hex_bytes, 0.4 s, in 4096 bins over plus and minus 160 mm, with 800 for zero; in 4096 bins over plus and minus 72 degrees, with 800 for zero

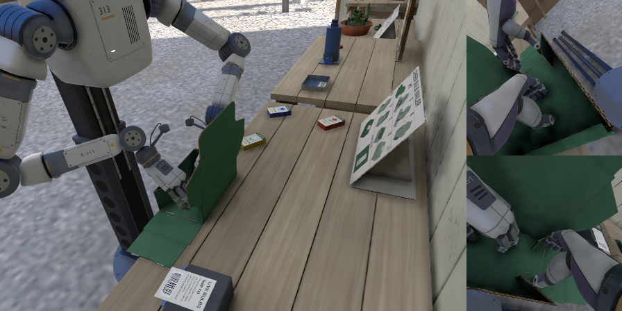R -203 626 692, 6 99 8, 84 -1 -55, 78, tips 15 1 125, 21 94 125, 4 94 126, -13 95 122, -27 94 108. L -139 671 807, 1 100 0, 39 0 92, 50, tips 16 -15 125, 21 -79 125, 4 -80 125, -13 -80 121, -27 -82 109. Base. Camera 688, -4 58 82, 100 7 0

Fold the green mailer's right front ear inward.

69990A7D37C58047145837EC8718037FC77E80C8007BE8008007C680280779782380080080080080080063A800800800800800800800800800800800800800800800800800800
